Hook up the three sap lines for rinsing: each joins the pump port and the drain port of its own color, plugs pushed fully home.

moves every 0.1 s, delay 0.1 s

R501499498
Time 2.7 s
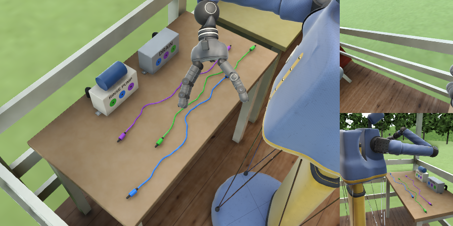C554 R529686397504550413406531513153t500408677i515590678m485590678e525694565

B500505500
B500518500
B500533500
B500543500
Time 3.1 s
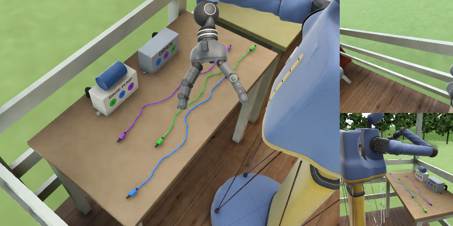C554 R528686393504549413406531513153t500408677i515590678m485590678e523694561

B500546500
B500541500
B500529500
hold
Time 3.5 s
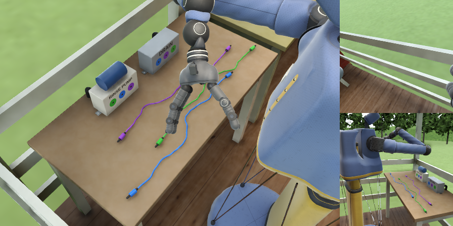C554 R519686372505550414406531513153t500408677i515590678m485590678e516694544

hold
hold
hold
hold
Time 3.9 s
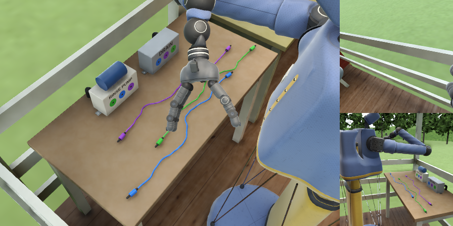C554 R520686375504549413406531513153t500408677i515590678m485590678e516694543

R498501492
hold
hold
hold
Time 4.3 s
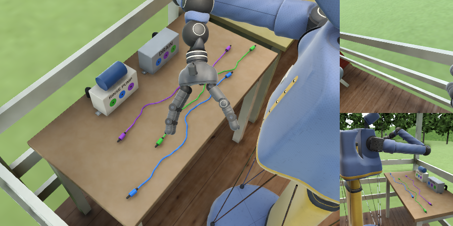C554 R519686373505550413406531513153t500408677i515590678m485590678e515694542

hold
R501499497
hold
hold
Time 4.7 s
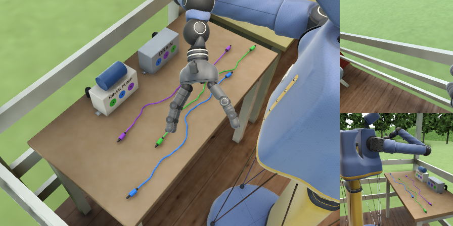C554 R520686374504549413406531513153t500408677i515590678m485590678e516694542

hold
R501500500500501499500t500501500i500499500m500499500
R500506503501504496500t500509500i500491500m500491500
R499512506503507492500t500512500i500488500m500488500
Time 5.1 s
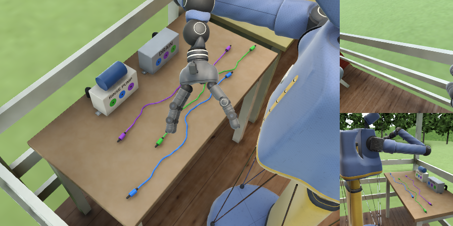C554 R520686374504550413407533514153t500409677i515589678m485589678e516694542

R497516509504510489500t500511500i500489500m500489500
R497518510505512488500t500509499i500490499m500490499
R498519510505513488500t500507500i500489500m500489500
R498520510505513488500t500506500i500489500m500489500
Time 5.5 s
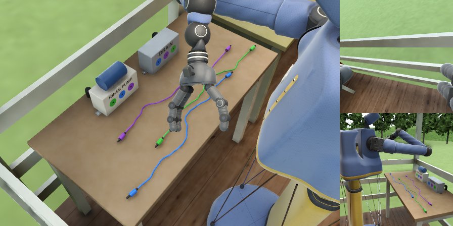C554 R518694379499554416417546531128t500423677i515574678m485574678e518695546

R497520511505513488500t500506500i500489500m500489500
R497520511504514487500t500507500i500489500m500489500
R497519511504514488500t500507500i500489500m500489500
R497519511504513488500t500508500i500489500m500489500
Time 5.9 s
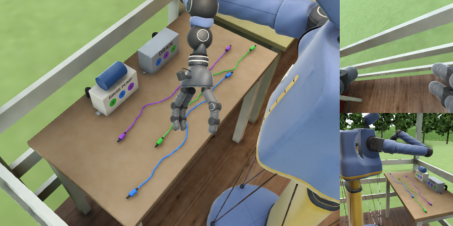C554 R517703385493560420436559549107t500431677i515561678m485561678e521696549

R497519510504514488500t500508500i500489500m500489500
R497519510504514488500t500509499i500488496m500488496
R497519510505514489500t500509499i500488491m500488491
R497520511505514489500t500509500i500488486m500488486
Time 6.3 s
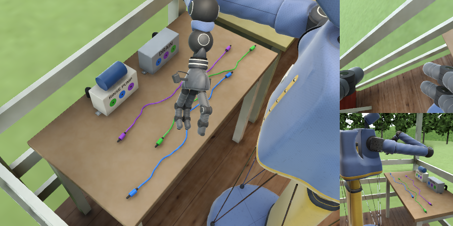C554 R515712390489566425460566564083t500441677i515546676m485546676e523697552

R498519510504514489500t500509500i500488485m500488485
R497520511503515489500t500512493i500489490m500489490
R497520511503515489500t500512489i500490495m500490495
R497519511504515489500t500512485e505497508
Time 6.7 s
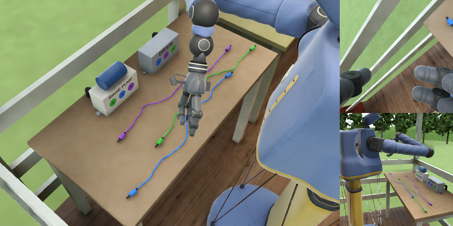C554 R513722396485571432487567573055t500454673i515531661m485531661e524697554

R497519510504515489500t500512488i500495500m500495500e505482509
R498519510503515490500t500509492i500497500m500497500e507480511
R497519511503515490500t500507497e506490508
R497519511503515490500t500505499
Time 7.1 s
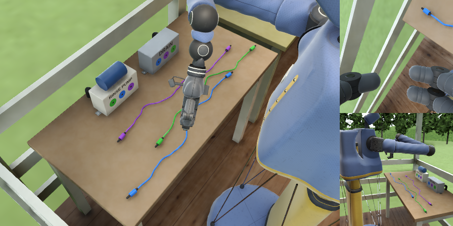C554 R512731402482577439515564576035t500468659i515525660m485525660e526691556

R497519511503516490500t500505500e504495506
R497519511503516490500e505481508
R497519511503515490500e504483505
R497519511503516491500e502494501
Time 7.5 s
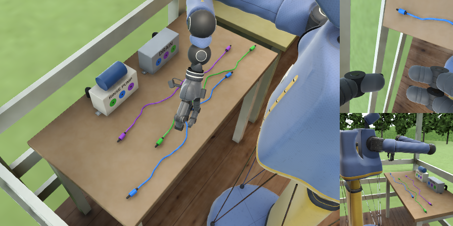C554 R510740408481582446542556571029t500473658i515525660m485525660e527687558

R498520510503516491500e501502500
R497519510503516491500e501490501
R497519511503516491500e502481503
R497519511503516491500e501488501
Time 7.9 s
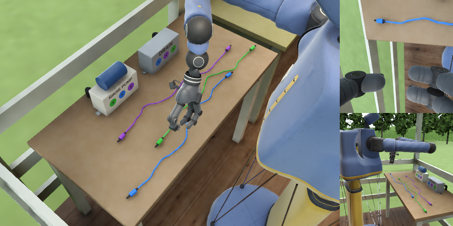C554 R508749413481587454566546560029t500474658i515525660m485525660e527684558

R497519511503516492500
R497519511504517492500e498500499
R497519511504517492500e497485498
R497519510504517492500
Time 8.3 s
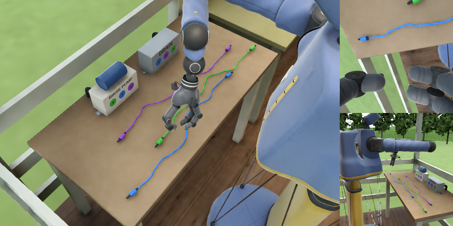C554 R507758419482591462584534542029t500474658i515525660m485525660e526681557

R497519510503517493500e498493499
R497519511503517493500
R497519511503517493500e498498498
R497520511503517493500e497487495
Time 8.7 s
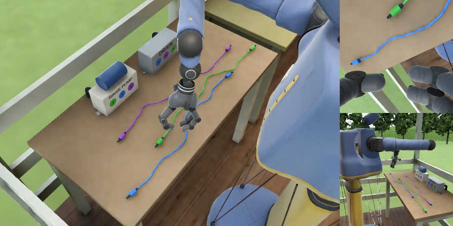C554 R505767425484594471595522520029t500474658i515525660m485525660e524677555

R497519511504517493500e496488495
R497519511504517493500e497500497
R497519511503517494500e498508499
R497520511503517495500e498507498
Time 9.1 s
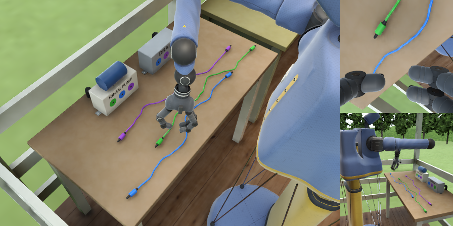C554 R503776430488597479599511495029t500474658i515525660m485525660e522674552

R497521511504517494500e495493493
R496517511504517495500e495488493
R497519510504517495500e496498495
R497518510504517495500
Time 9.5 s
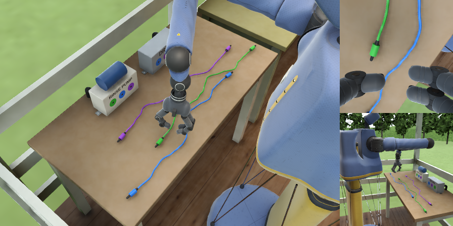C554 R502786436492599486595504469029t500474658i515525660m485525660e520673549

R498517509504516495500
R498513507503512497500e495499496
R499507504502506499500e496494496
R500501499501502500500e499497498
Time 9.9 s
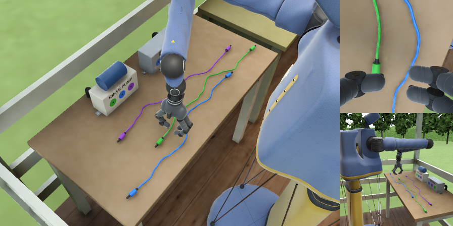C554 R501793440496600493587500450029t500474658i515525660m485525660e518674547

hold
R500498499
hold
hold
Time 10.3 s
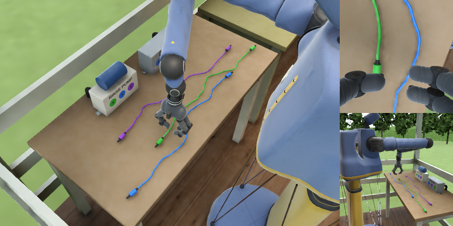C554 R500793440495600493586500449029t500474658i515525660m485525660e517673546

R501499498
R501498498
R501498498
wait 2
R497505499
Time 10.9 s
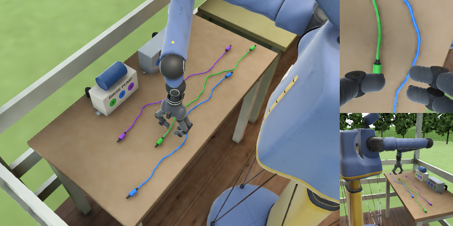C554 R500793440495600493586500450029t500474658i515525660m485525660e517672546

R492512500
R487520501
R482527501500501500500
R481530501
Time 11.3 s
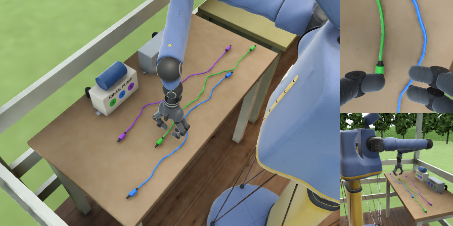C554 R497798441496600493586500450029t500474658i515525660m485525660e517676546

R482527501500502500500e500518500
R486521501
R491513500
R497506499
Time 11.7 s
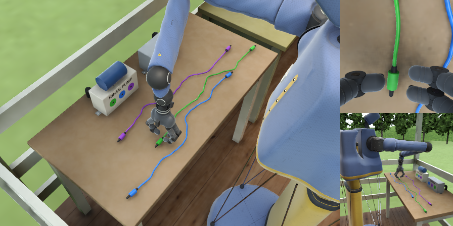C554 R489810442497600493585499448029t500474658i515525660m485525660e516684544

hold
hold
R502503501500500501500
R503508503t500503500i500496500m500496500
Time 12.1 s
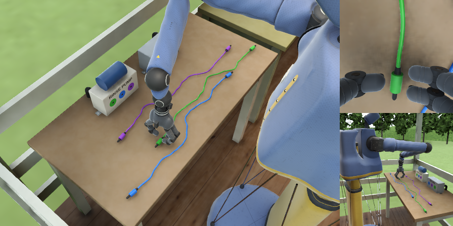C554 R488812442496600493585500448029t500474658i515525660m485525660e516686544

R503511502i500495500m500495500
R502511501500499500500t500504500i500495500m500495500
R501509499t500503500i500495500m500495500
R500505498t500503500i500495500m500495500
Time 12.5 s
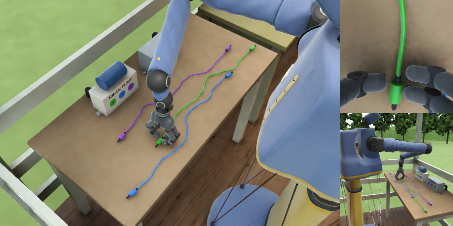C554 R489817444496600493586500448022t500477658i515521660m485521660e517689545

R500502498t500503500i500495500m500495500
Rt500504500i500495500m500495500
Rt500504500i500496500m500495500
Rt500499500i500496501m500501500
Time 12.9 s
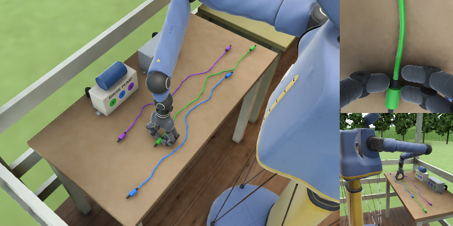C554 R489818443496600493586500448013t500480659i515515659m485516660e517690545

Ri500496501
Ri500496501
Ri500495501
Ri500495500
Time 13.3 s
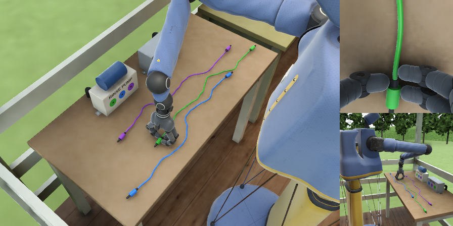C554 R489818443496600493586500448012t500479659i515511660m485517660e517690545

Ri500495500
Ri500495500
Rt500504499i500499500m500498499
Rt500510496i500495497m500493497
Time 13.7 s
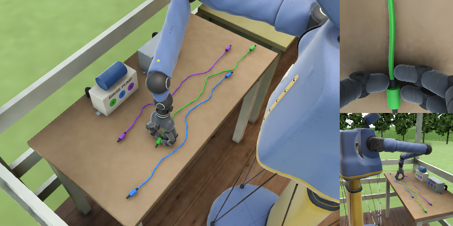C554 R489818443496600493586500448010t500479659i515505660m485517660e517690545

Rt500516492i500491494m500488494
Rt500517491i500489493m500487493
R501499499t500514492i500490494m500488494
Rt500510495i500492496m500490496
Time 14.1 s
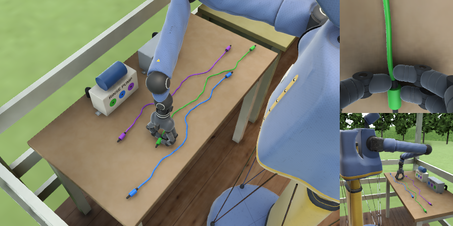C554 R489819443496600493586500448005t500483658i515505659m485515660e517691545

R501498499t500509496i500493497m500491497
R500494499t500507497i500495498m500493498
R500489499
R498482500499501500500i500494497
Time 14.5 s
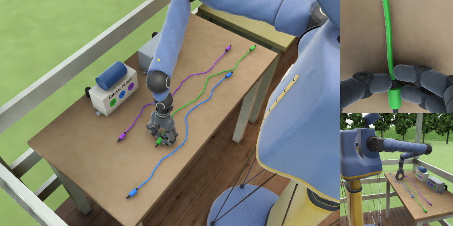C554 R489817444496600493586500448005t500483659i515505660m485516661e517690545

R495478502498503500500t500508496m500492496e506487510
R493477505495508499500e513489519
R491479506492513498500
R490482506491515498500t500509495m500491496
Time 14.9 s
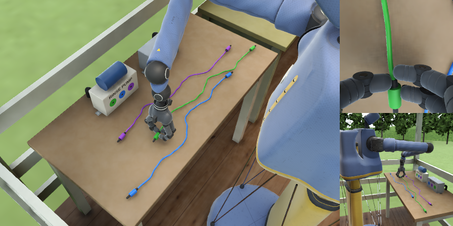C554 R486808445495599488581496441005t500483659i515505660m485516661e520685550

R490485506491515498500
R490486506490516498500t500508496m500492496
R489487506490516498500
R489488507491515497500t500509495
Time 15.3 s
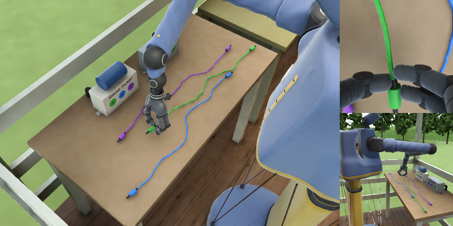C554 R481802448494597475564484425005t500483659i515505660m485516661e529687561

R488489507491515498500t500508496
R488490507490516498500e525508522
R488490507490516498500t500509495
R488490507490515498500t500508496
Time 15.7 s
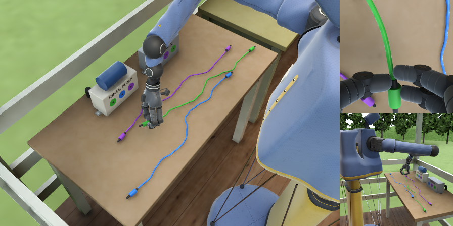C554 R476797452490592463544471415005t500483659i515505660m485516661e539690570

R488491507490515498500
R487492508491515499500t500509495
R486493508491516499500t500508496
R486495508490516498500t500509495
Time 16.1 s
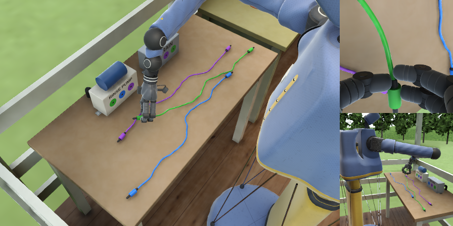C554 R470794455483587453523457412005t500483659i515505660m485516661e548695577

R486496508490515498500t500508496
R487498508490515498500t500509495
R486499508490516498500t500508496e521515510
R486501508491516499500t500510495i500493496m500491496
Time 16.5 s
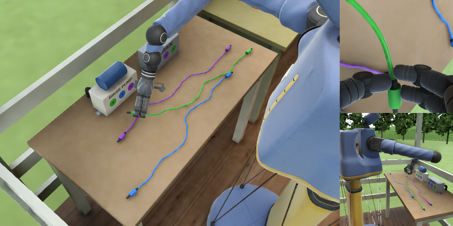C554 R463793459475580446500444417005t500483659i515505660m485516661e557701582

R487503507491515499500t500508496i500494497m500492497
R487506507490516498500t500510495i500493496m500491496
R488507508490516498500t500511494i500492496m500490495
R488507507491516499500t500513493i500491495m500488494
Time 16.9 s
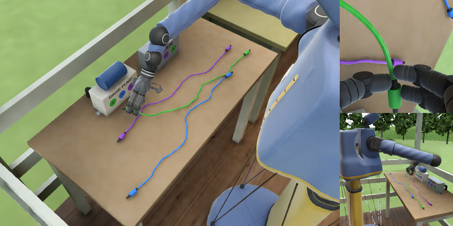C554 R456795463464573442479433428005t500483659i515505660m485516661e565709584

R488507507491516499500t500512493m500489494
R487507507490516499500t500513493i500491495m500488494e516519502
R488508507491515498500t500514492i500490494m500487493
R486510509492513499500t500515491i500488493m500486493
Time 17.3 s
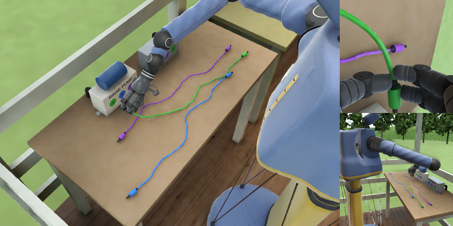C554 R450798467452566442462425446004t500483659i515504660m485515661e572717585

R484512510494511499500i500489493
R487510509496506500500t500512493i500491495m500488494
R491506505t500514492i500490494m500487493
R495503502m500488494
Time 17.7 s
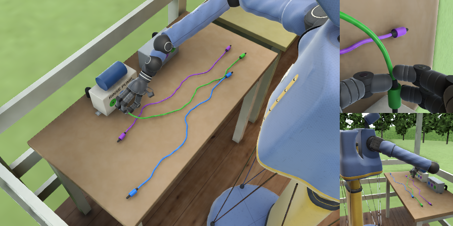C554 R444803472446562444455422457004t500483659i515504660m485515661e574724585

Rt500510495i500493497m500491496
R501499499501501500500t500508496i500494497m500492496
hold
hold
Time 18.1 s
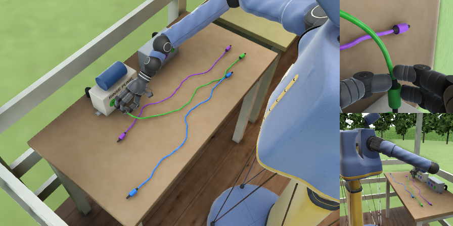C554 R443804472445562444455422457004t500483659i515504660m485515661e574724584

hold
R500498498
R500498497
R500498497
hold
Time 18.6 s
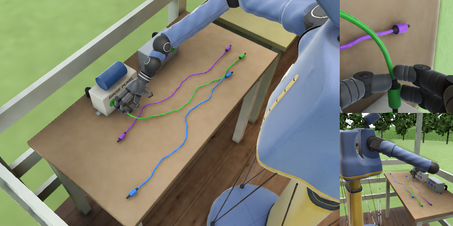C554 R443804472445563444455422457005t500483659i515504660m485515661e574724584

hold
R500499502
R498501506
R497502508
R497502507
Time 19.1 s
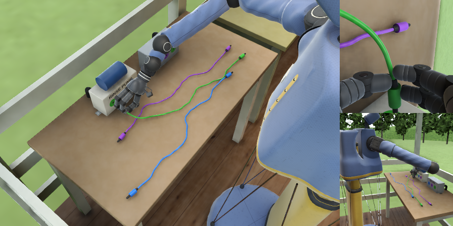C554 R442804473445563444455422457005t500483659i515504660m485515661e574724584

R497500505
R497499503
R496498502
R496498502
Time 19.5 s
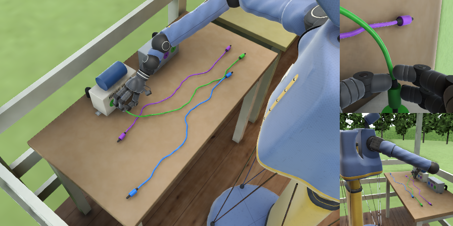C554 R441805476445562444455422457005t500483659i515504660m485515661e574724584

R496499502e497497500
R496499502
R497498501
Rt500510494i500493496m500490495
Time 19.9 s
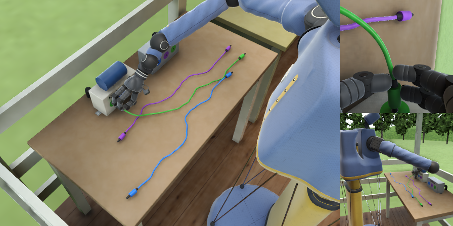C554 R439805478445563444455422457005t500483659i515504660m485515661e573723584

Rt500512493i500492495
Rt500513492i500490494m500488494
R500499499500500500500t500515491i500489493m500486493
R499499500t500517490i500488492m500485492
R498499501
